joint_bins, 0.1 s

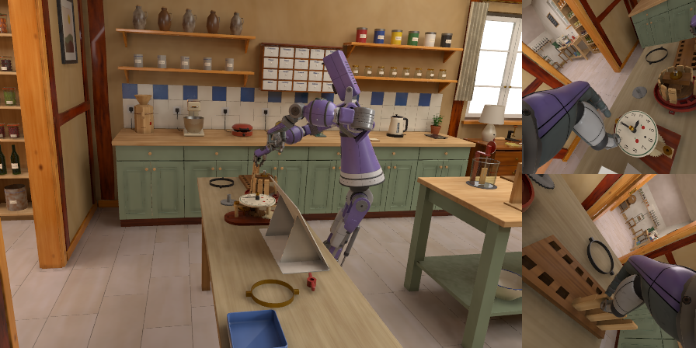R joints 68 50 -77 96 29 -52 32, 551 -228 120, 19 -29 -94, 91 41 6, 0, tips 15 35 124, 16 55 125, 6 44 73, -10 40 64. L joints 47 107 -30 115 105 -54 1, 374 400 373, 0 0 -100, -96 26 0, 21, tips 15 -22 124, 15 -72 125, 6 -43 74, -10 -40 66. Torso joints 525. Base. Camera 167 2263 779, 14 -95 -27, -99 -16 5

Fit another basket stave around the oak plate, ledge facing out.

130 129 129 131 131 125 127 0 128 128 128 128 128 128 128 128 127 128 128 127 128 128 128 128 128 128 128 57 128 128 128 128 128 128 128 128 128 128 128 128 128 128 128 128
